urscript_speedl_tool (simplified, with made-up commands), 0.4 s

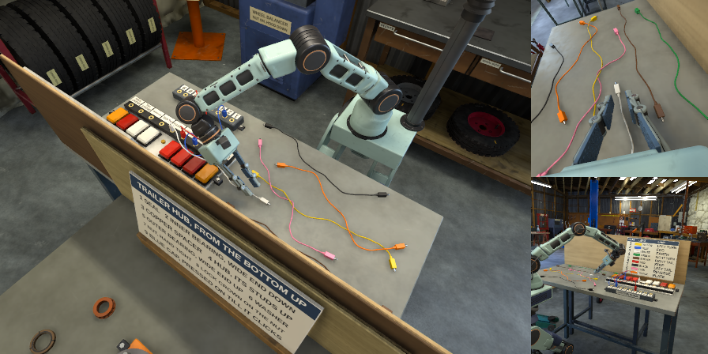R -26 783 534, 58 70 -41, -57 0 -82, 28. Base. Camera 836, 2 81 59, 100 -3 0

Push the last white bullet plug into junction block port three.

speedl(in_tool([0.009, -0.004, 0.045, 0.01, 0.02, -0.02]), a=5)
rq_move(204)
set_base([0.000, 0.000, 0.000])
